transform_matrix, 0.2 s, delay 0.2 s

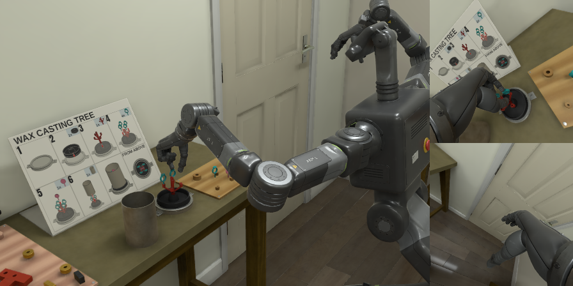R 344 -367 281, 0 0 -100, 100 0 0, 96, tips 15 -12 123, 21 106 124, 4 106 125, -13 107 122, -28 104 102. L 500 464 114, 2 0 -100, -100 -4 -2, 8, tips 15 -30 125, 15 -62 125, 6 -43 74, -10 -40 66, -22 -39 59. Base. Camera -438 1416 787, 58 -70 -41, -78 -62 -4
right matrix: 0.000 1.000 0.000 0.344 1.000 0.000 0.002 -0.367 0.002 0.000 -1.000 0.281; gripper: 0.096; thumb: 0.015 -0.012 0.123; index: 0.021 0.106 0.124; middle: 0.004 0.106 0.125; ring: -0.013 0.107 0.122; little: -0.028 0.104 0.102
left matrix: 0.042 -0.999 0.020 0.500 -0.999 -0.042 -0.002 0.464 0.003 -0.020 -1.000 0.114; gripper: 0.008; thumb: 0.015 -0.030 0.125; index: 0.015 -0.062 0.125; middle: 0.006 -0.043 0.074; ring: -0.010 -0.040 0.066; little: -0.022 -0.039 0.059
base: 0.000 0.000 0.000

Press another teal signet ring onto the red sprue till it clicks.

right matrix: 0.000 1.000 0.000 0.344 1.000 0.000 0.001 -0.368 0.001 0.000 -1.000 0.281
left matrix: 0.042 -0.999 0.004 0.499 -0.999 -0.042 0.000 0.466 0.000 -0.004 -1.000 0.097; gripper: 0.009; index: 0.015 -0.063 0.126; little: -0.021 -0.039 0.059
